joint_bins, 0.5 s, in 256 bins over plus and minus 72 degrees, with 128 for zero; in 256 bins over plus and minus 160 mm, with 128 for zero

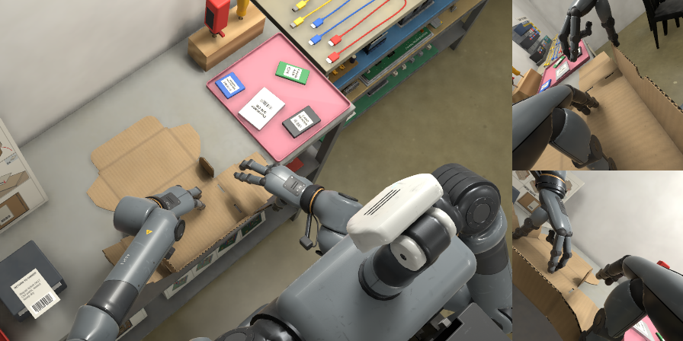R joints -45 12 -30 120 -38 -12 33, 372 -130 59, 45 10 -89, 87 19 46, 96, tips 17 -14 122, 29 104 124, 6 107 124, -13 40 67. L joints 41 51 -76 108 71 -37 -27, 440 43 19, 0 0 -100, -8 100 0, 96, tips 17 13 122, 29 -106 123, 6 -107 125, -13 -40 67. Torso joints 796. Camera 49 386 1544, 22 -33 -92, -66 -74 11

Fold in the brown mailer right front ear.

148 122 127 118 132 115 127 255 128 128 128 128 128 128 128 128 128 128 128 128 128 127 128 125 129 129 126 255 128 128 128 128 128 128 128 128 128 128 128 128 128
